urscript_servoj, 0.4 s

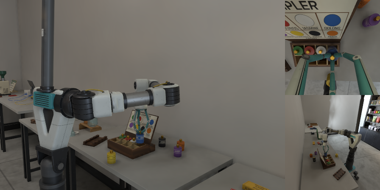R joints 101 42 -94 94 -85 90 3, 542 -141 142, 0 0 -100, -66 -75 0, 11, tips 0 -12 198, 9 6 199, -11 6 199. Torso joints 310. Base. Camera -657 -987 610, 81 56 -16, 57 -82 1
servoj([1.7607, 0.7382, -1.6491, 1.6417, -1.4807, 1.5687, 0.0473])
rq_move(239)
set_thumb([0.000, -0.012, 0.198])
set_index([0.009, 0.006, 0.199])
set_middle([-0.011, 0.006, 0.199])
set_torso([0.310])
set_base([0.000, 0.000, 0.0000])

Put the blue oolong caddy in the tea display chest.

servoj([1.7189, 0.7401, -1.6634, 1.6449, -1.5149, 1.5286, 0.0477])
rq_move(255)
set_thumb([0.000, 0.002, 0.193])
set_index([-0.011, -0.005, 0.189])
set_middle([0.009, -0.006, 0.190])
set_base([0.000, 0.000, -0.0001])
